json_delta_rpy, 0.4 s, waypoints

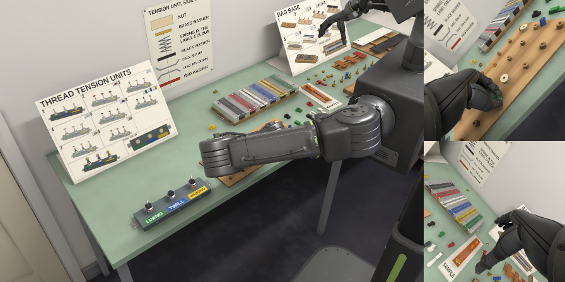R 442 -359 291, 0 0 -100, 100 0 0, 81, tips 13 -10 103, 18 89 104, 3 90 105, -11 90 102, -24 88 86. L 411 96 25, 0 1 -100, -95 31 0, 5, tips 13 -30 105, 20 -48 106, 5 -48 106, -8 -34 52, -18 -33 47. Base. Camera -157 873 933, 54 -53 -65, -72 -69 -4

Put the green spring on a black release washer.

{"right": {"position": {"x": 0.1, "y": -0.1, "z": -0.1}}, "left": {"position": {"x": -0.2, "y": 0.4, "z": 10.5}, "grip": 0.00, "thumb": {"thumb_x": 0.9, "thumb_y": -7.9, "thumb_z": -2.5}, "index": {"index_x": -1.0, "index_y": 4.1, "index_z": -1.5}, "middle": {"middle_x": -0.1, "middle_y": 3.3, "middle_z": -1.6}, "ring": {"ring_x": 0.0, "ring_y": -1.0, "ring_z": -1.8}, "little": {"little_x": 0.0, "little_y": -1.0, "little_z": -1.5}}, "base": {"forward": 0.1, "left": 0.0, "turn_left": 0.0}}
